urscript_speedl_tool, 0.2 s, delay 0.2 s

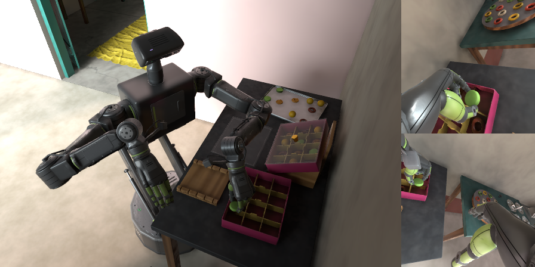R -146 817 597, 0 100 0, 61 0 -79, 96, tips 15 -12 123, 21 106 124, 4 106 125, -13 107 122, -28 104 102. L 111 950 622, -7 100 -2, -39 0 92, 18, tips 16 -24 125, 16 -71 125, 6 -44 67, -10 -42 59, -21 -40 53. Base. Camera 1053, -1 69 72, 100 2 0

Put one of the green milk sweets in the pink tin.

speedl(in_tool([0.002, -0.001, -0.001, 0.00, 0.00, 0.00]), a=5) # right
rq_move(0) # right
set_thumb([0.000, 0.000, 0.000]) # right
set_index([0.000, 0.000, 0.000]) # right
set_middle([0.000, 0.000, 0.000]) # right
set_ring([0.000, 0.000, 0.000]) # right
set_little([0.000, 0.000, 0.000]) # right
speedl(in_tool([0.000, 0.000, 0.018, 0.00, 0.00, 0.00]), a=5) # left
rq_move(246) # left
set_thumb([0.000, 0.000, 0.000]) # left
set_index([0.000, 0.000, 0.000]) # left
set_middle([0.000, 0.000, 0.000]) # left
set_ring([0.000, 0.000, 0.000]) # left
set_little([0.000, 0.000, 0.000]) # left
set_base([0.000, 0.000, 0.00])
